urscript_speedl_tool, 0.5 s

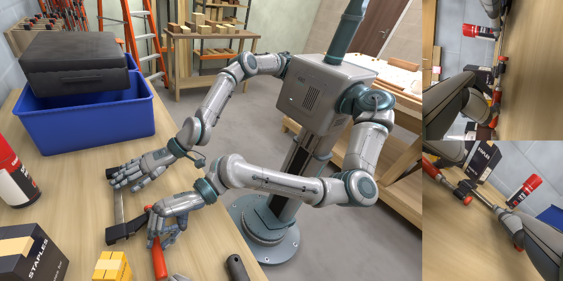R -140 493 384, -21 97 -10, -89 -23 -40, 27, tips 55 104 75, 27 141 91, 5 149 97, -18 142 92, -40 121 80. L -72 451 200, -22 69 -69, 95 31 0, 0, tips 17 -37 120, 15 -67 123, 7 -34 80, -8 -30 72, -17 -31 64. Camera 470, 6 61 79, 100 -9 0

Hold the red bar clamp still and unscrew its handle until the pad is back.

speedl(in_tool([0.000, 0.000, 0.000, 0.00, 0.00, 0.00]), a=5) # right
rq_move(193) # right
set_thumb([0.000, 0.000, 0.000]) # right
set_index([0.000, 0.000, 0.000]) # right
set_middle([0.000, 0.000, 0.000]) # right
set_ring([0.000, 0.000, 0.000]) # right
set_little([0.000, 0.000, 0.000]) # right
speedl(in_tool([-0.009, -0.006, 0.004, -0.70, 0.34, 0.47]), a=5) # left
rq_move(255) # left
set_thumb([-0.002, 0.008, 0.006]) # left
set_index([-0.002, -0.008, 0.006]) # left
set_middle([0.000, 0.003, -0.013]) # left
set_ring([0.001, 0.002, -0.011]) # left
set_little([0.000, 0.000, -0.012]) # left
